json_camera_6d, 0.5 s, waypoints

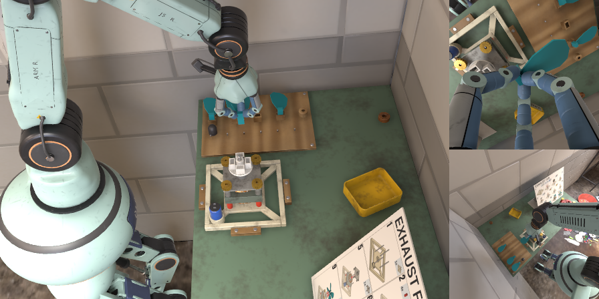R 35 -88 1148, 11 49 87, 85 -50 17, 5, tips 0 -15 146, 1 4 144, -11 6 145. Base. Camera 1035, -10 -64 -77
{"arm": {"position": [0.035, -0.088, 1.148], "rotation": [-0.515, -0.718, 0.469, 0.850, -0.499, 0.169], "gripper": 0.005, "thumb": [0.000, -0.015, 0.146], "index": [0.001, 0.004, 0.144], "middle": [-0.011, 0.006, 0.145]}, "base": [0.000, 0.000, 0.000]}

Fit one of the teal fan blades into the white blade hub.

{"arm": {"position": [0.025, -0.026, 1.129], "rotation": [-0.514, -0.715, 0.473, 0.851, -0.496, 0.175], "gripper": 0.001, "thumb": [0.000, 0.001, 0.137], "index": [-0.010, -0.006, 0.135], "middle": [0.006, -0.008, 0.132]}, "base": [0.000, 0.000, -0.001]}
